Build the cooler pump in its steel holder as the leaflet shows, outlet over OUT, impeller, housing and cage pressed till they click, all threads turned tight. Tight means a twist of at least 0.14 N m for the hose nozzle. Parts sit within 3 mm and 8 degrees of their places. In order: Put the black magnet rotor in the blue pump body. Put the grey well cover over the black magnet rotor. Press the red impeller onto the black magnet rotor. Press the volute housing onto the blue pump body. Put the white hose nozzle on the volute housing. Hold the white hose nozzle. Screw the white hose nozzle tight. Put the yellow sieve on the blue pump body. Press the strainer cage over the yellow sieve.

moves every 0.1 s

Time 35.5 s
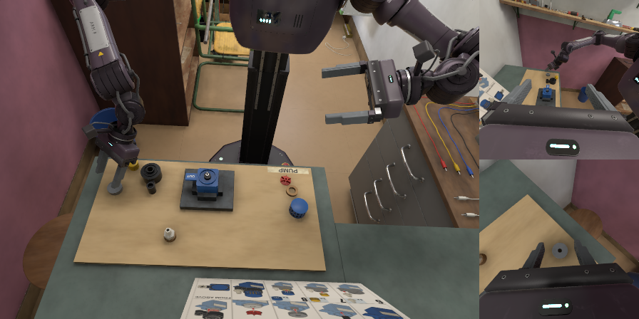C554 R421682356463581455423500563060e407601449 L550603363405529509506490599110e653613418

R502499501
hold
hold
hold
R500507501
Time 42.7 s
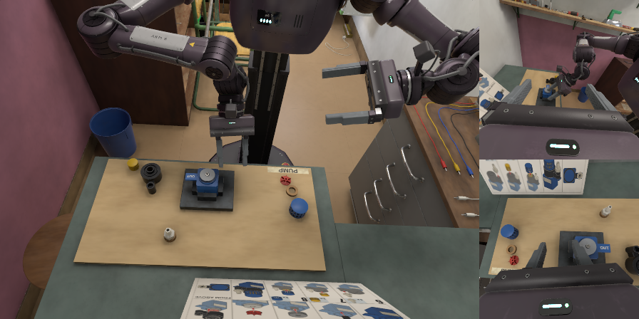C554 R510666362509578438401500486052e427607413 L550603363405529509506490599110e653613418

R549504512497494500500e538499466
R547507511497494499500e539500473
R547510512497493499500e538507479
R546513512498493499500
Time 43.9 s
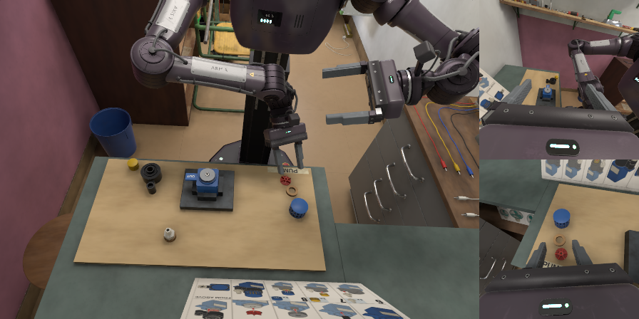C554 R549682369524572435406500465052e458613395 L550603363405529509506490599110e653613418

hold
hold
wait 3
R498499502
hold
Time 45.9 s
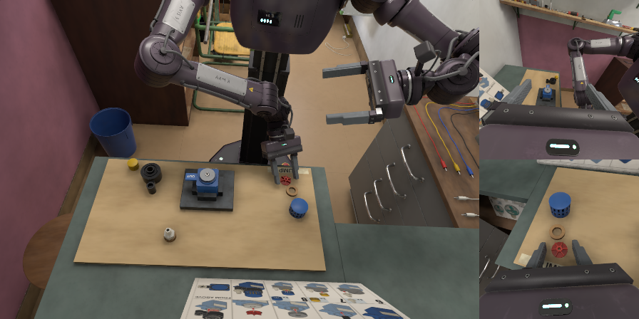C554 R549695369524572435406500466052e461611394 L550603363405529509506490599110e653613418

hold
hold
hold
hold
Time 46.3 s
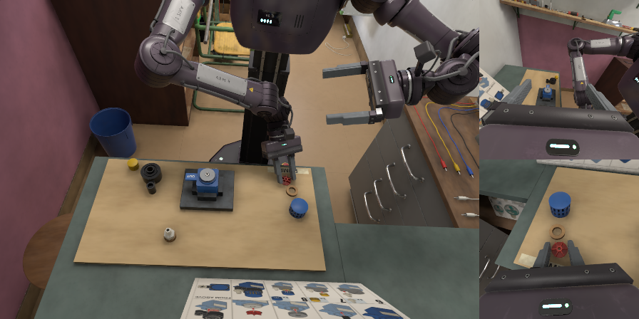C554 R549695369524572435406500466033e461611394 L550603363405529509506490599110e653613418

hold
hold
R499499501499500500491
hold
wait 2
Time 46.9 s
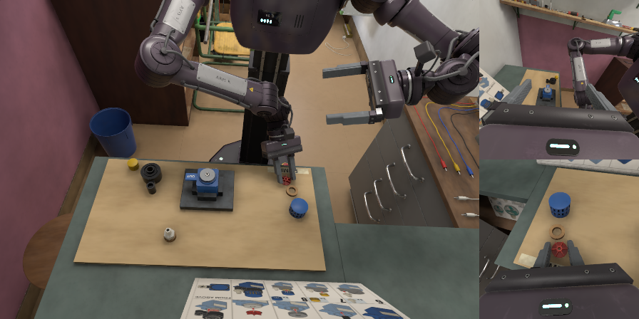C554 R549695369524572434406500466033e461611394 L550603363405529509506490599110e653613418

R498488501500499500500
R496475500
R486466498500498500500
R476462496500497500500
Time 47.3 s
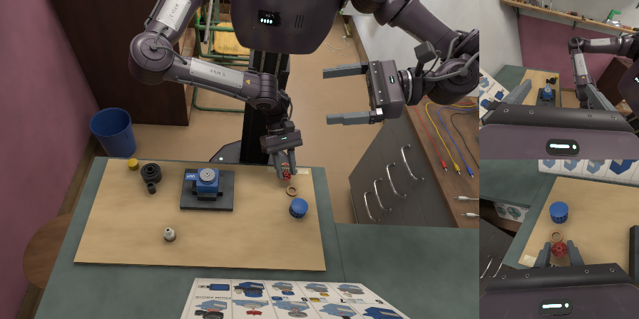C554 R546686369525572435407500464033e455609395 L550603363405529509506490599110e653613418

R467463494500497500500
R460469492500497500500
R456475491500497500500
R454479491500497500500
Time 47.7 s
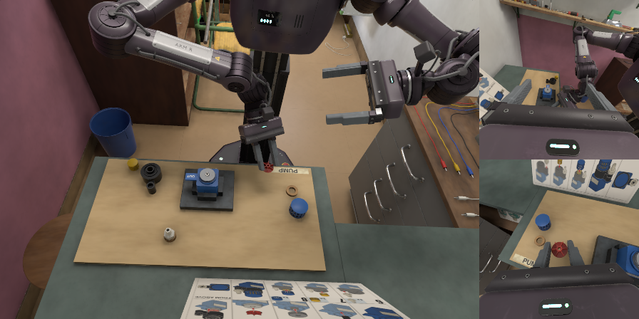C554 R530672365528572436408500460033e435597403 L550603363405529509506490599110e653613418

R453482492500496500500e452475540
R452485491500496500500
R451489490500496499500
R451492490500496499500
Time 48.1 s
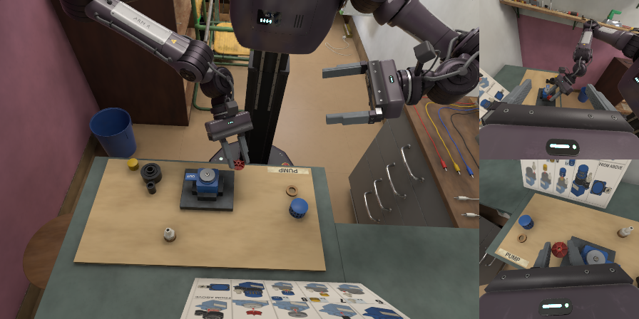C554 R509666361532572438411500454033e416589424 L550603363405529509506490599110e654613418

R455496491500496500500
R461500492500497501500
R474506495500498500500
R487510498500498500500
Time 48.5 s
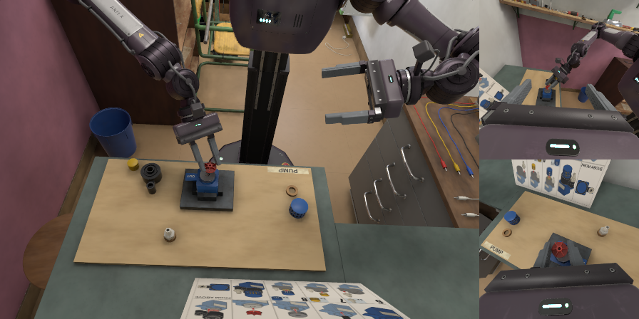C554 R492666358535572440413500450033e408590441 L550603363405529509506490599110e653613418

R495507500
hold
hold
hold
hold
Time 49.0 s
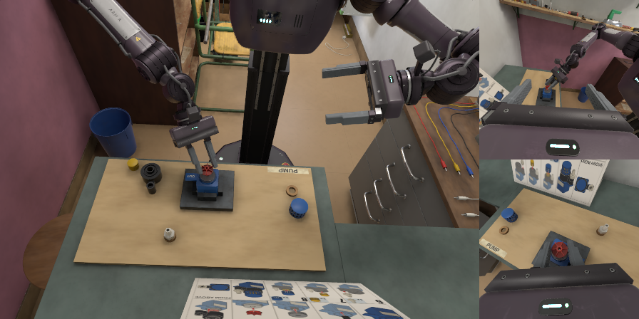C554 R491668358536572440414500449033e408590442 L550603363405529509506490599110e653613418

hold
R501500501
hold
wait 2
R501502501
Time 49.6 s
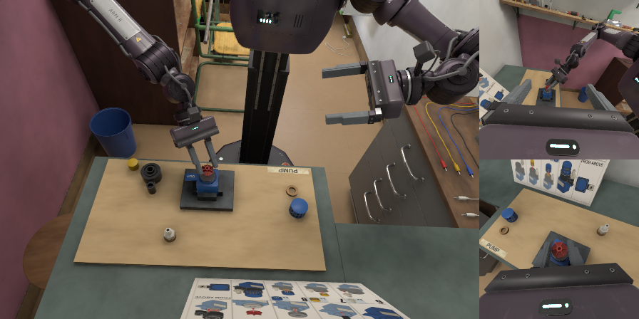C554 R491668358535572440414500449033e408590441 L550603363405529509506490599110e653613418

R501504501
R500506501
R500507501
R500506501
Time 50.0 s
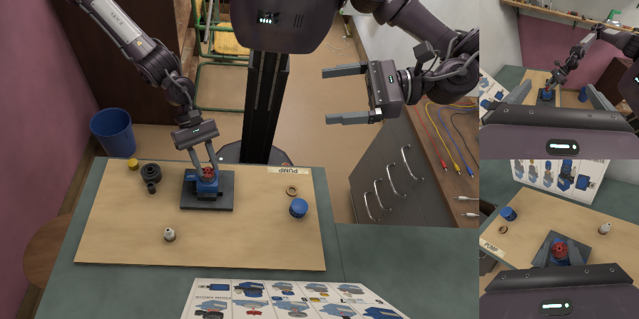C554 R491671358535572440414500449033e408591440 L550603363405529509506490599110e653613418

R500506501
R500506501
R500507501
R500510501
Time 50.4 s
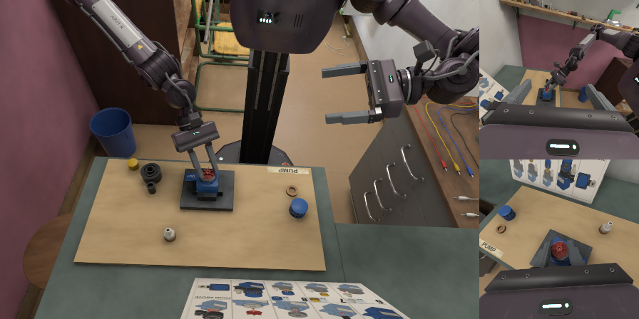C554 R491672358536571440414500449033e409592440 L550603363405529509506490599110e653613418

R500512501
R500512501
R500512501
hold
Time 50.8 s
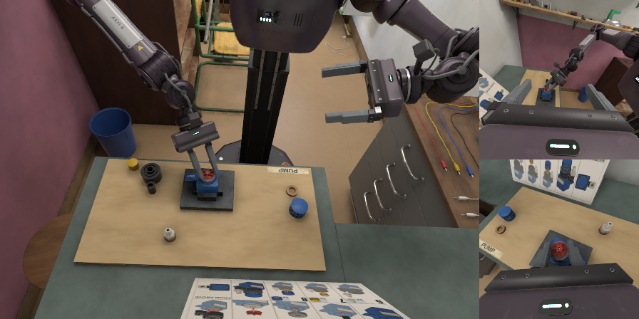C554 R491673358536570439414500449033e409592439 L550603364405529509506490599110e653613417

hold
R500507502
R500502502e501497496
R500498502e501494496
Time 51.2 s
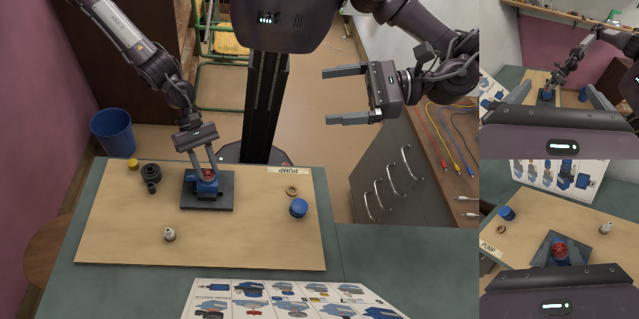C554 R491673358536571440414500449033e409592439 L550604363405529509506490599110e653614417

R500494502
hold
R500496503
hold
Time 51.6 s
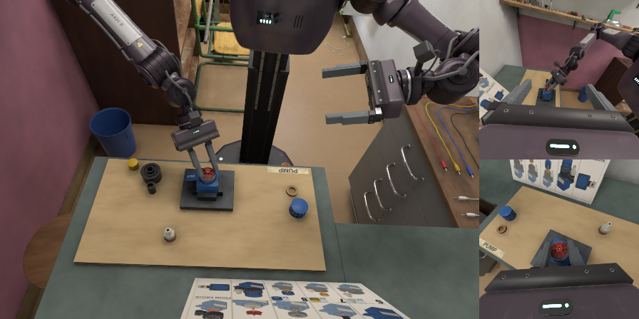C554 R491671358535572440414500449033e409591440 L550603363405529509506490599110e653614418

hold
hold
R500502501
R500505501500500500512
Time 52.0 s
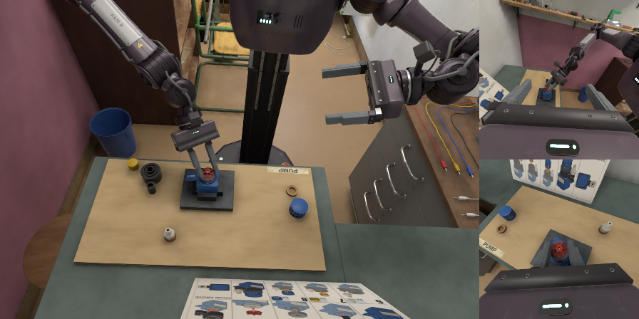C554 R491672358535572440414500449033e409591439 L550603363405529509506490599110e653614417

hold
hold
hold
hold
hold
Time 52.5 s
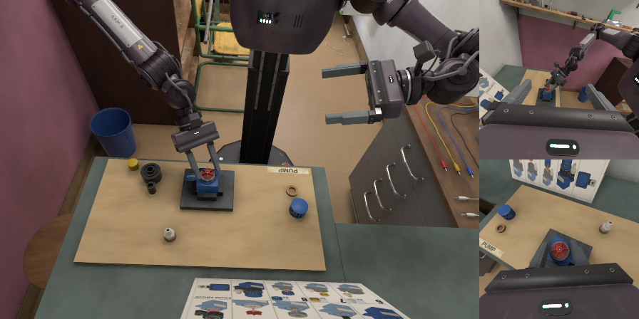C554 R491673358535572440414500449045e409591439 L550603363405529509506490599110e653614418

R500491501500499500534
R498484502
R488486504501496501500
R478492507502493502500
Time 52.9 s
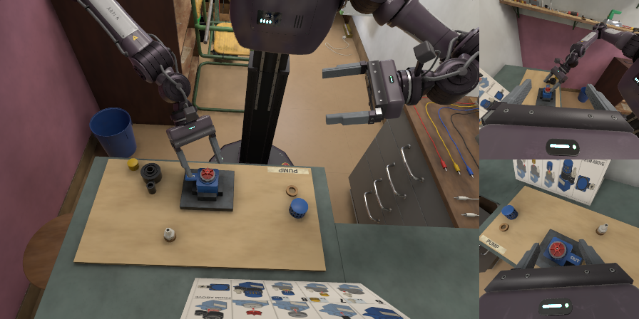C554 R488668359537573443416500445079e408590443 L550603363405529509506490599110e653614418

R466498509503492502500
R458502510503491502500
R455506511503491502500
R455509511503492502500
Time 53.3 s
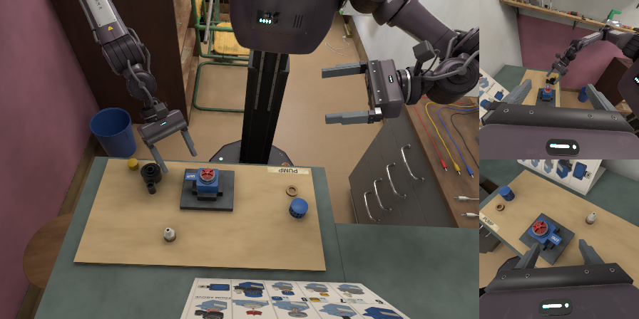C554 R470669363542577451424500435079e405591458 L550603363405529509506490599110e653614418

R456512511502492502500
R458515510502491503500
R463518509502492503500
R471520508502493502500
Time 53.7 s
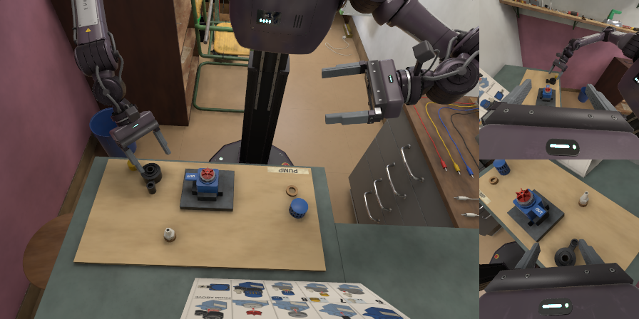C554 R452677368545579459433500426079e405592465 L550603363405529509506490599110e653614417

R483519505502495502500
R492515503501496502500
R498508502
hold
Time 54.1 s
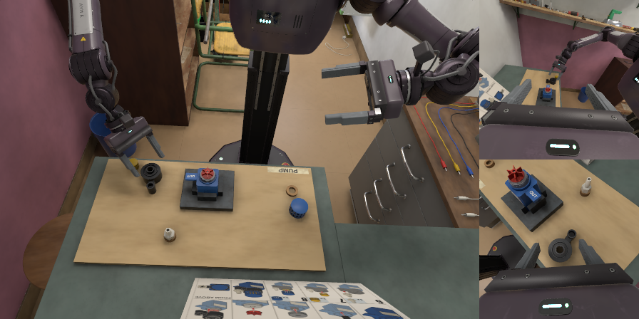C554 R448682368546581462437500422079e405592462 L549603363405529509506490599110e653614417

hold
hold
R500508501
R500517500
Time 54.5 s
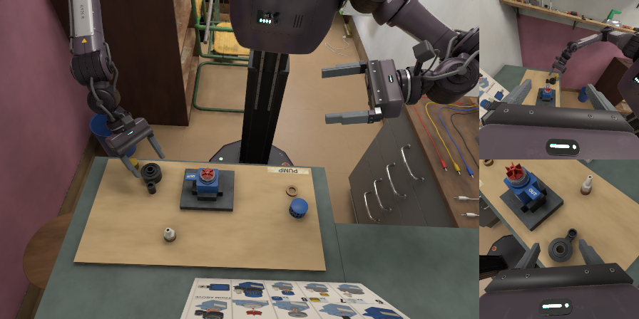C554 R449685369546581463437500423079e405592462 L550603363405529509506490599110e653614417

R500521501
R500520501
R501516501
R501511501
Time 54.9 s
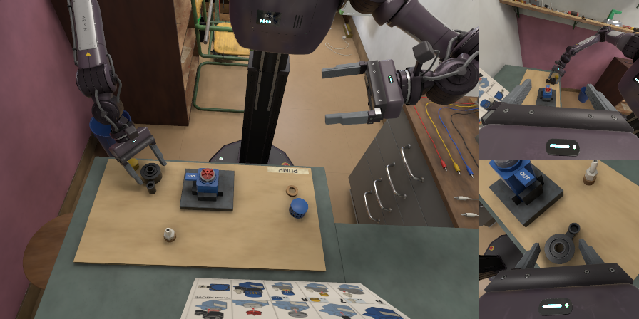C554 R449693369546581463437500422079e405593457 L549603363405529509506490599110e653614417

R500505501
R500501501
hold
R501499501500500500469
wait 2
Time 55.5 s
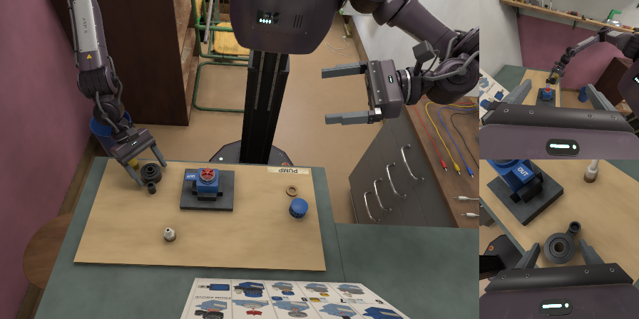C554 R449694369546581463437500423079e405593456 L550603363405529509506490599110e653614417

hold
hold
hold
hold
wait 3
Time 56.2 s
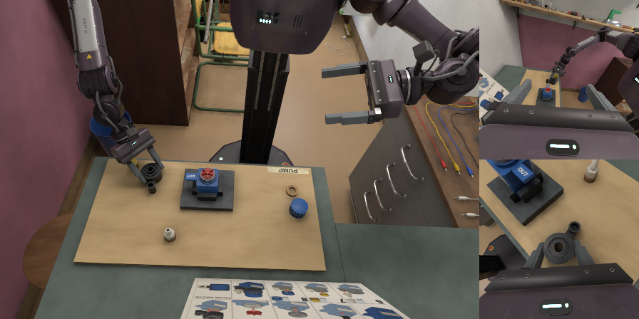C554 R449694369546581463437500423057e405593456 L550603363405529509506490599110e653614417

R501488500500503500500
R502477499500508500500
R507468498500516500500
R514463496500523500500
